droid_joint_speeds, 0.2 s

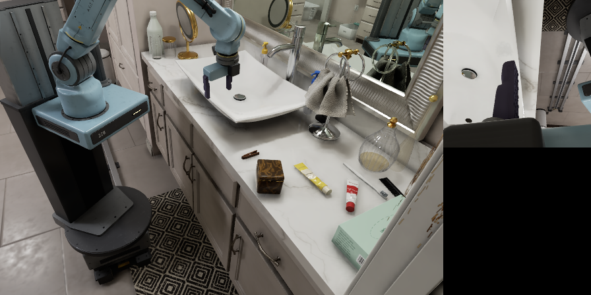R joints -13 31 6 95 -12 62 24, 560 183 1073, -1 13 -99, -43 -90 -11, 72. Torso joints 578. Base. Camera 949 -583 1489, -36 70 -62, 87 49 4

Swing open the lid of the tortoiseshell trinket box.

[0.28, 0.53, -0.12, -0.66, 0.32, 0.17, 0.21, 0.21, 0.000, 0.000, 0.000, 0.00]
